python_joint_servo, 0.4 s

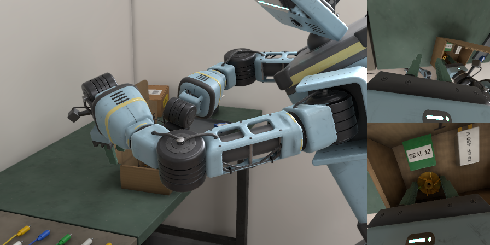R joints 120 4 -104 82 75 -74 82, 552 38 17, 26 0 -97, 0 -100 0, 57. L joints 106 42 -60 83 94 -88 38, 605 215 149, 6 -43 -90, -2 -90 43, 36. Torso joints 337. Base. Camera -56 1475 680, 34 -89 -30, -94 -35 -1
right.servo_j([2.095, 0.075, -1.807, 1.438, 1.307, -1.290, 1.431])
right.gripper.move(0.057)
left.servo_j([1.858, 0.731, -1.055, 1.448, 1.640, -1.544, 0.661])
left.gripper.move(0.036)
torso.move(0.337)
base.move(0.000, 0.000, 0.000)

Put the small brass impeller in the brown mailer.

right.servo_j([2.093, 0.074, -1.807, 1.437, 1.306, -1.289, 1.431])
right.gripper.move(0.072)
left.servo_j([1.858, 0.731, -1.055, 1.446, 1.640, -1.544, 0.660])
